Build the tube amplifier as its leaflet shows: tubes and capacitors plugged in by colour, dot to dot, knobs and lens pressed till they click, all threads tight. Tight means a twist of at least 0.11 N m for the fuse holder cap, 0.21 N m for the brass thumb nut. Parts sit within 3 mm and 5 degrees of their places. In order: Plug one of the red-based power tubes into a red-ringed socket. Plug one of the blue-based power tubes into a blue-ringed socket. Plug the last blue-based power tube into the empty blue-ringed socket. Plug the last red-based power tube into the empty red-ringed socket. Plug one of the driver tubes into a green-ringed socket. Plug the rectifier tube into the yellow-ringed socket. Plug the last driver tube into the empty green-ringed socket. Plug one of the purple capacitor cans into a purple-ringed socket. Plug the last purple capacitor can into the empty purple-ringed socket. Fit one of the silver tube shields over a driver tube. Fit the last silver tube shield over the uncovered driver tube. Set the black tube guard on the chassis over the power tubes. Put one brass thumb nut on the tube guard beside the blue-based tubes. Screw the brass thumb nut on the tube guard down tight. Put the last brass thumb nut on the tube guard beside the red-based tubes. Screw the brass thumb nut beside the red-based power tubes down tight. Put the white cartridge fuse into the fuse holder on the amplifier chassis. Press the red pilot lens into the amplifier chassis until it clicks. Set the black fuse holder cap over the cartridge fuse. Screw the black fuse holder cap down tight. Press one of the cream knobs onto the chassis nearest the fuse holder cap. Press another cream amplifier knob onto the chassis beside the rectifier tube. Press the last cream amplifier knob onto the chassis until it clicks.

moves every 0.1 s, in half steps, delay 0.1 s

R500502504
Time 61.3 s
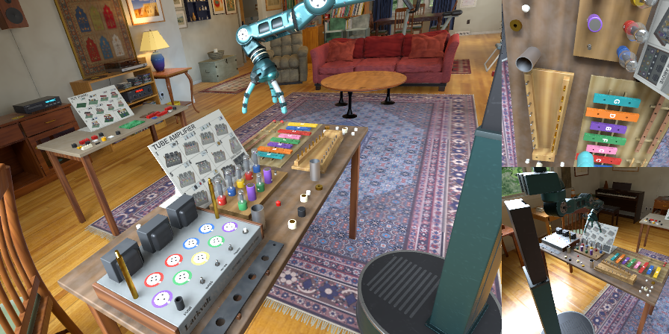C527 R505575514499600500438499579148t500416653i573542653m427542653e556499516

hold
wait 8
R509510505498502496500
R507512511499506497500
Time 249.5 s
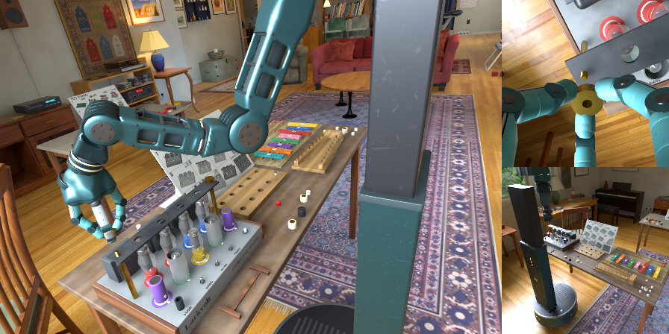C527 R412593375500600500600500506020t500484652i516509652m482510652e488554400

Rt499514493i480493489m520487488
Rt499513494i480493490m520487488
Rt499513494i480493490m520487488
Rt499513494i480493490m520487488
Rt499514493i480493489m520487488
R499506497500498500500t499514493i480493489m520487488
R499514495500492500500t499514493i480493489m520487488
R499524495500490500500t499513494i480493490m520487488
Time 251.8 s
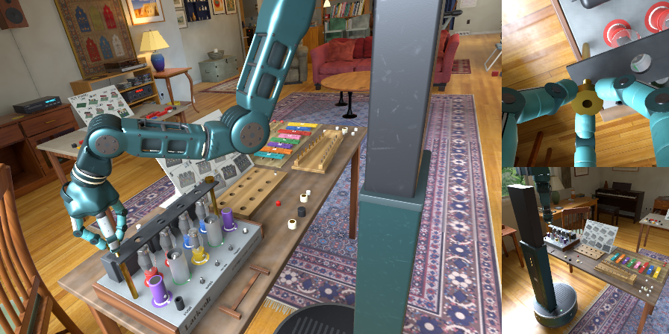C527 R412599374500600500599500514020t500484652i516509652m482510652e489555401

R498506503t499513493i480493490m520487488
R498508503t499513494i480493490m520487488
R501510503t499513494i480493490m520487488
R502512501t499513494i480493490m520487488
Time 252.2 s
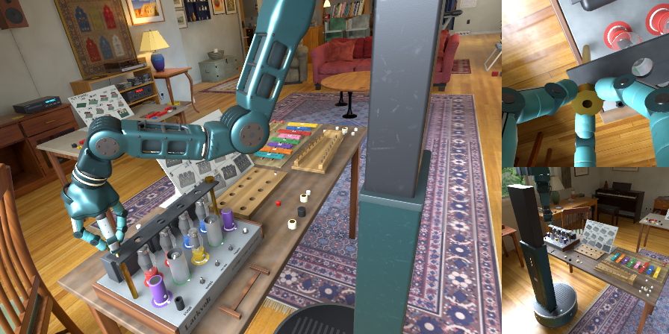C527 R411601374500600500599500514020t500484652i516509652m482510652e489555401

R500512500t499513494i480493490m520487488
R500510500t499513494i480493490m520487488
R500500500t499513493i480493489m520487488
Rt499513493i480493489m520487488
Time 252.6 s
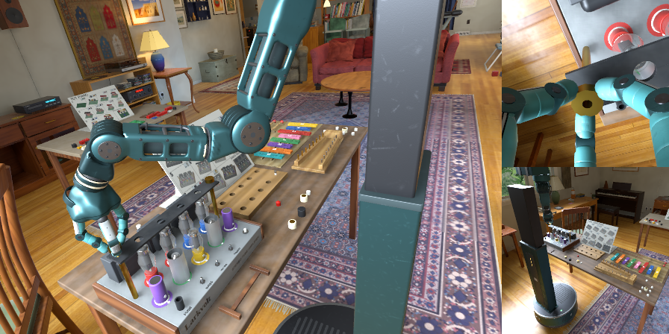C527 R411602375500600500599500514020t500484652i516509652m482510652e489555401

Rt499513494i480494490m520487488
R500500500t499513494i480494490m520487488
Rt499513494i480494490m520487488
Rt499513494i480494490m520487488
Rt499513493i480494490m520487488
R500498500t499513493i480494490m520487488
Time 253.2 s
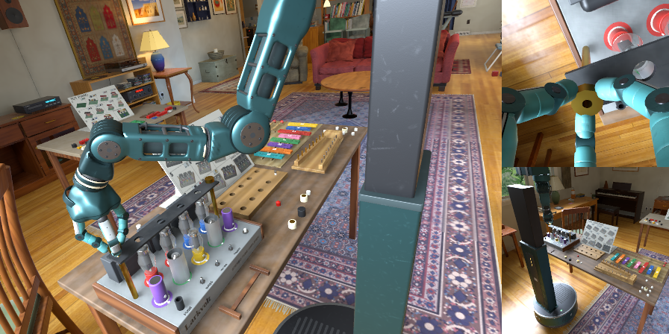C527 R411602375500600500599500514020t500484652i516509652m482510652e489555401

R500494500t499513493i480494490m520487488
R500492500t499513494i480494490m520487488
R500492500t499513494i480494490m520487488
Rt499513494i480494490m520487488
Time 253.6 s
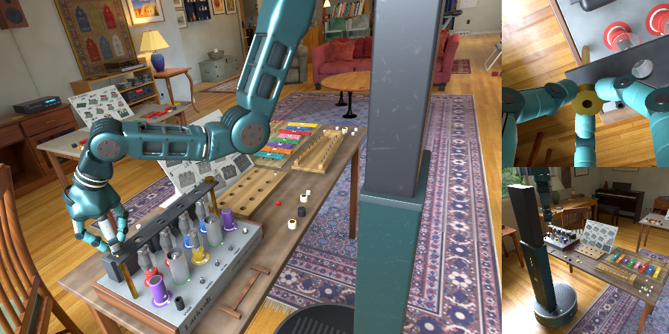C527 R411601375500600500599500514020t500484651i516509652m482510652e489555401

Rt499513494i480494490m520487488
Rt499513494i480494490m520487488
Rt499513494i480494490m520487488
Rt499513493i480494490m520487488
R501502498t499513493i480494490m520487488
R502504497t499513493i480494490m520487488
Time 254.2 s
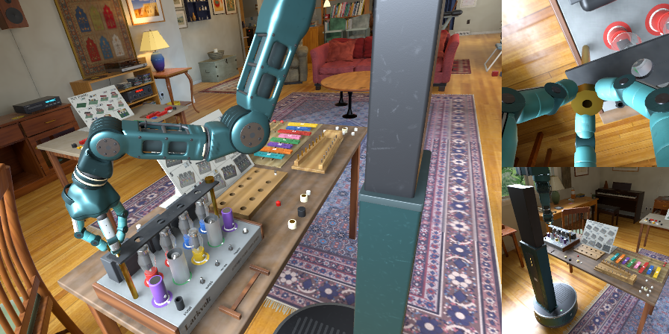C527 R411601375500600500599500514020t500484652i516509652m482510652e489555401

R501506498t499513494i480494490m520487488
R500510500t499513494i480494490m520487488
R500510500t499513494i480494490m520487488
R502510501t499513494i480494490m520487488
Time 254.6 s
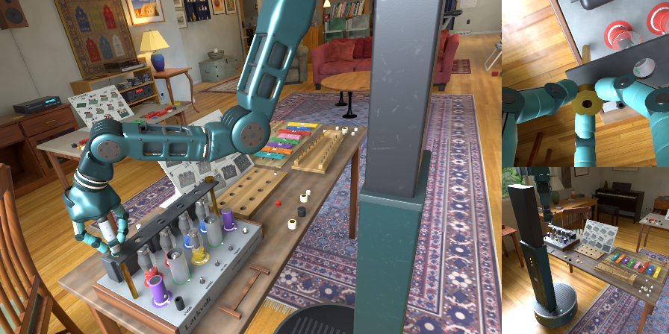C527 R412602374500600500599500514020t500484652i516509652m482510652e489555401

R502510501t499513494i480494490m520487488
R500510500t499513494i480494490m520486488
R500506500t499513493i480494490m520486488
R500498500t499513494i480494490m520486488
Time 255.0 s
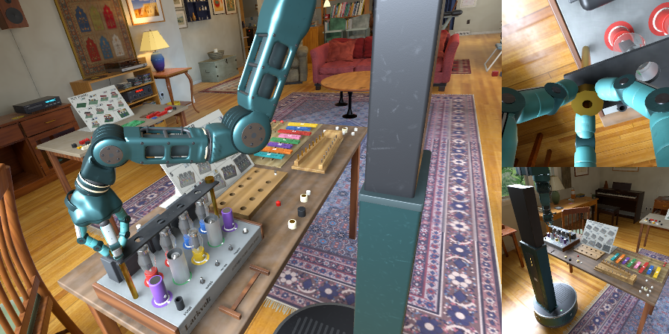C527 R412604374500600500599500514020t500484652i516509652m482510652e490555401

Rt499513494i480494490m520486488
R500500500t499514494i480494490m520486488
Rt499513494i480494490m520486488
Rt499513493i480494490m520486488
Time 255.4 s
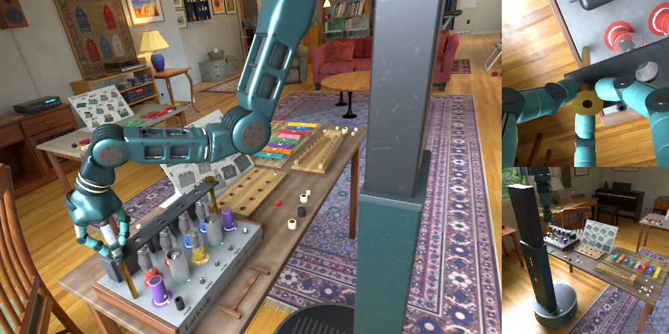C527 R412604374500600500599500514020t500484652i516509652m482510652e490555401

Rt499513493i480494490m520486488
R500500500500516500500t499519489i474490484m528482479
R502500501500556500500t499525485i467485477m535478472
R502500501500592500500t499525485i466485476m535478471
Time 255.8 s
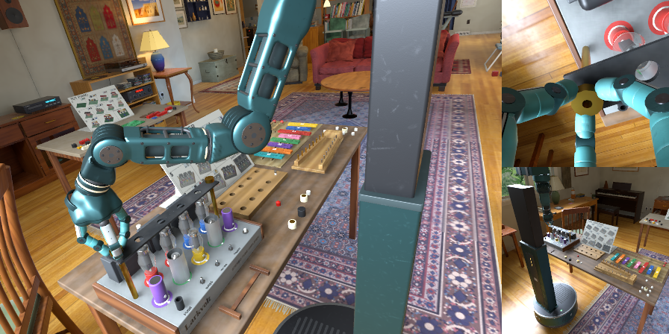C527 R412604374500600500600500510020t500484651i516509652m482510652e490555401

R502500501500604500500t499525485i467485476m535478471
R503500499500606500500t499525485i467485476m535478471
R503500499501608498500t499525485i467485476m535478472
R501500498501606498500t499525485i467486477m535478472
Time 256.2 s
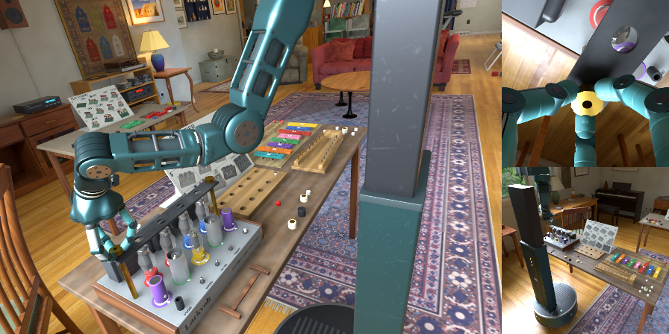C527 R412604375500600499581499441019t500484651i516509651m483510652e485551395

R501498498501606498500t499525484i467486476m534478472
R502498497501606498500t499525485i467486477m535478472
R500498496501606498500t499525485i467486477m535478472
R501498498501590498500t499525485i467486477m535478472
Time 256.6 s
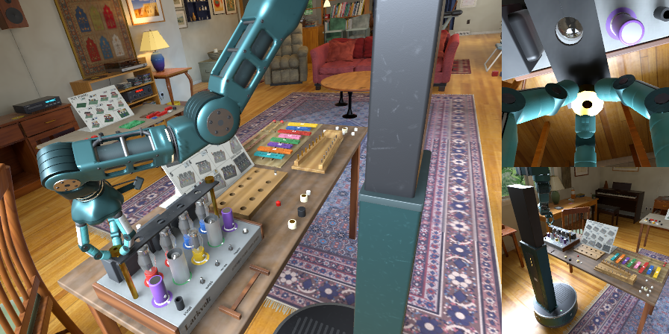C527 R413604375500600499515499401019t500484651i516509651m483510652e473541388

R499498497500550500500t499525485i467486477m534478472
Rt499525485i467486477m534479473
R498498499t499525485i467486477m535478472
Rt499525485i467486477m535478472
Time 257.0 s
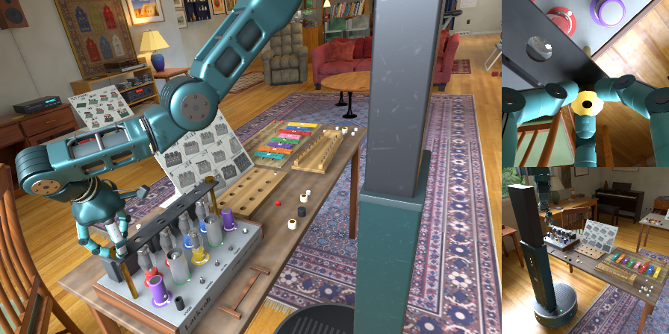C527 R413604374500600500473500404019t500484651i516509651m483510652e466534386

Rt499516492i478491488m523485486
R498496499t500503499i496498499m504497499
Rt500499500i501500500m499500500
R498496499t500499500m499501500
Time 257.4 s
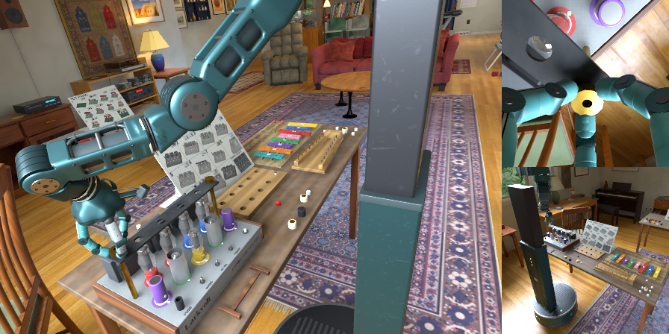C527 R413604374500600500473500404021t500483652i517510652m482510652e466534386

R498494499500484500500t500499499i501501499m499501499
R497494498500444500500t500498499i501501499m498501499
R497496498500410500500t500492499i505503499m495503500
R498498499500396500500t500491500i506504500
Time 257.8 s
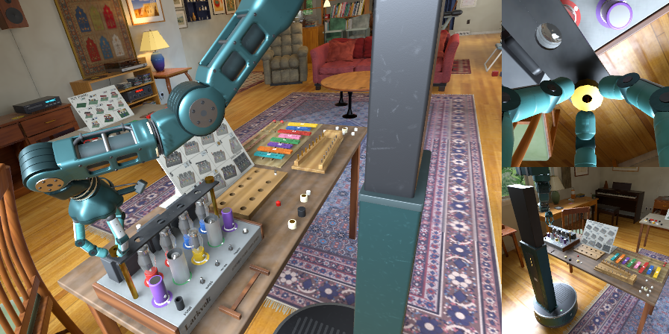C527 R412603374500600499501499400027t500480652i519511652m480512652e469537387

R502500501500396500500
R502502501500396500500t500497501i502501501
R500502500500394500500
R500500500499394502500
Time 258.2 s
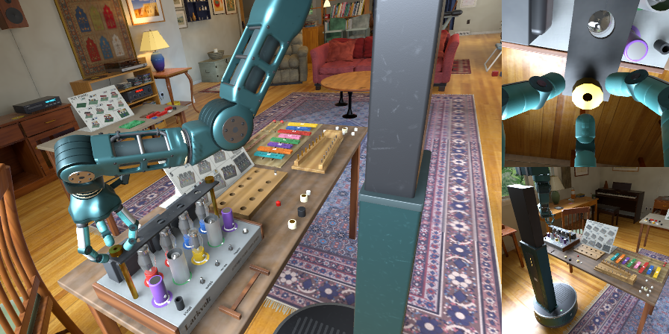C527 R412603374501600500571499430040t500471652i525514652m476514652e481548392

R500500500499396502500
R502502501500396500500
R505500503500412500500
R515500502499452502500
